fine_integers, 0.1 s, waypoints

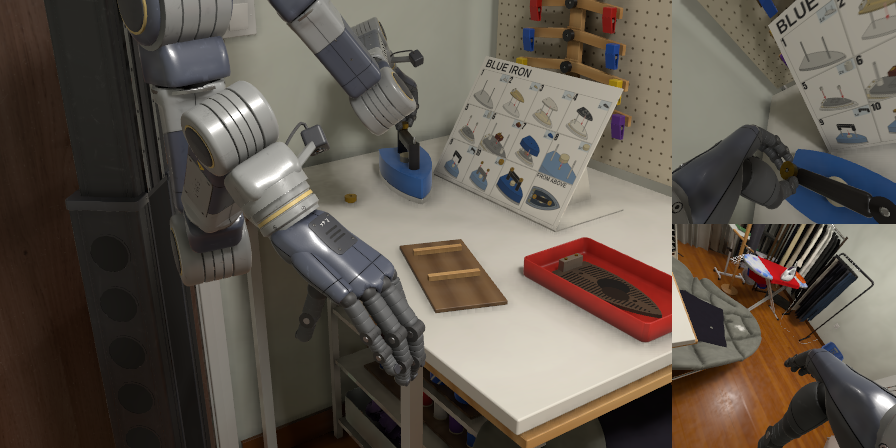R 302 -420 1040, 0 0 -100, 94 -34 0, 96, tips 15 -12 123, 21 106 124, 4 106 125, -13 107 122, -28 104 102. L 263 638 947, -1 0 -100, -46 -89 1, 17, tips 17 -29 124, 24 -63 125, 5 -60 125, -10 -40 58, -21 -40 53. Base. Camera 394 -1030 1441, -16 90 -41, 99 16 -4
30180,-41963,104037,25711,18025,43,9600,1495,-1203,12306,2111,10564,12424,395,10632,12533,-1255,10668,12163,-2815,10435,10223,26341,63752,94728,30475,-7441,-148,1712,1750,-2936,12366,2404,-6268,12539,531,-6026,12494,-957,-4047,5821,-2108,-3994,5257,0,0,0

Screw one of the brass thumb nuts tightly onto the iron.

30194,-42022,103984,25630,18091,-32,9600,1492,-1200,12307,2112,10562,12425,393,10631,12533,-1256,10666,12164,-2816,10434,10224,26386,63652,94794,26376,-17050,19,280,1511,-4627,11866,2197,-5096,12148,542,-5000,12031,-960,-4136,5686,-2091,-4079,5119,3,-13,3
